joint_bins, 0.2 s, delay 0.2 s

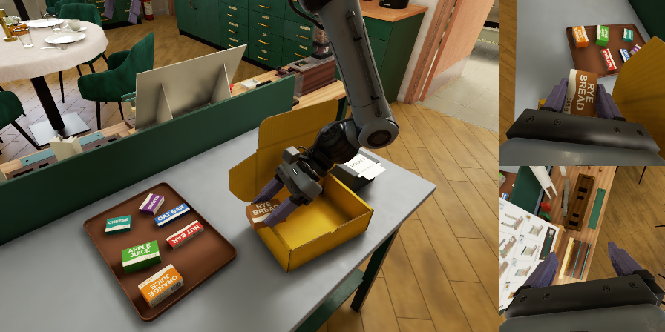R joints 55 22 -55 80 -72 -23 -127, 571 -22 369, 20 46 -86, 95 -30 6, 94. L joints -29 63 -89 75 75 -23 -82, 15 578 132, 64 35 -68, 48 -88 0, 52. Torso joints 774. Base. Camera -7 1041 628, 10 -77 -63, -99 -13 0

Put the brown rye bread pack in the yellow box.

129 128 128 128 127 128 129 255 115 121 145 133 126 128 123 138 127 128 128 128
